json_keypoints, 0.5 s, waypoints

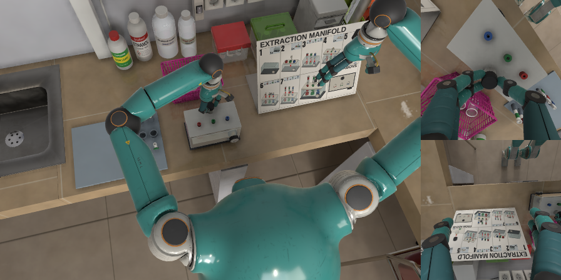R 386 -333 386, 0 1 -100, 0 100 1, 126, tips 0 -75 146, 12 74 147, -12 74 147. L 501 35 153, 0 1 -100, -68 73 1, 18, tips 0 18 145, 12 -17 146, -12 -18 146. Base. Camera -47 169 1156, 38 -10 -92, -23 -97 1
{"right": {"points": [386.7, -334.3, 506.0, 386.3, -406.3, 385.4, 386.4, -260.2, 386.6], "thumb": [0.0, -74.9, 145.6], "index": [11.5, 73.6, 146.7], "middle": [-11.5, 73.6, 146.7]}, "left": {"points": [500.9, 33.9, 272.5, 487.9, 49.3, 152.7, 513.9, 21.2, 152.4], "thumb": [0.0, 17.6, 144.7], "index": [11.5, -17.5, 146.0], "middle": [-11.5, -18.0, 146.3]}, "base": [0.0, 0.0, 0.000]}

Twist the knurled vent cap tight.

{"right": {"points": [386.3, -334.4, 506.0, 386.0, -406.4, 385.4, 386.1, -260.3, 386.7]}, "left": {"points": [500.3, 33.2, 271.6, 493.2, 44.2, 151.7, 506.6, 24.3, 151.5], "thumb": [0.0, 14.8, 143.8], "index": [11.5, -15.3, 145.0], "middle": [-11.5, -14.9, 145.2]}, "base": [-0.1, 0.0, 0.000]}
